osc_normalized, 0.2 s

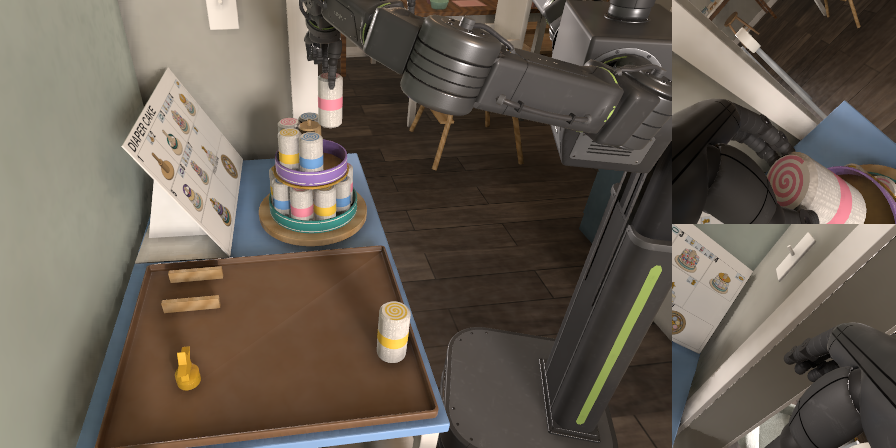R 476 -251 1174, 26 0 -97, 97 0 26, 81, tips 13 -10 103, 18 89 104, 3 89 105, -11 90 102, -24 88 86. L 549 49 1128, 0 0 -100, -30 95 0, 42, tips 12 -12 104, 19 -66 105, 5 -66 105, -9 -36 47, -18 -35 42. Base. Camera 331 942 1447, 19 -79 -59, -97 -23 0

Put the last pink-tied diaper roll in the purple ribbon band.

[0.000, 0.000, 0.000, 0.000, 0.000, 0.000, -1.00, 0.000, 0.000, 0.000, 0.000, 0.000, 0.000, 0.000, 0.000, 0.000, 0.000, 0.000, 0.000, 0.000, 0.000, 0.000, -0.009, 0.009, -0.073, -0.016, 0.011, 0.000, 0.33, 0.000, 0.000, 0.000, 0.000, 0.000, 0.000, 0.000, 0.000, 0.000, 0.000, 0.000, 0.000, 0.000, 0.000, 0.000, 0.000, 0.000, 0.000]
